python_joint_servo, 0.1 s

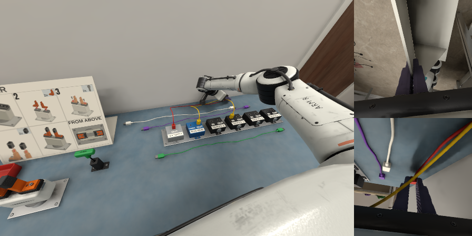R joints 87 31 -121 51 56 -83 -62, 608 -538 884, 7 -81 -58, 100 8 0, 15. L joints 71 112 -119 69 125 -82 -141, 18 616 809, -21 -49 -85, 96 5 -27, 3. Torso joints 363. Base. Head -20 46. Camera 146 -28 1333, 65 -24 -72, -34 -94 0
right.servo_j([1.513, 0.539, -2.106, 0.886, 0.974, -1.453, -1.080])
right.gripper.move(0.015)
left.servo_j([1.238, 1.952, -2.081, 1.200, 2.179, -1.440, -2.465])
left.gripper.move(0.003)
torso.move(0.363)
base.move(0.000, 0.000, 0.000)
head.move(-0.351, 0.800)

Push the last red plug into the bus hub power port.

right.servo_j([1.608, 0.576, -2.108, 1.030, 1.021, -1.546, -1.006])
right.gripper.move(0.000)
left.servo_j([1.239, 1.949, -2.087, 1.197, 2.181, -1.438, -2.467])
left.gripper.move(0.000)
torso.move(0.365)
head.move(-0.349, 0.799)
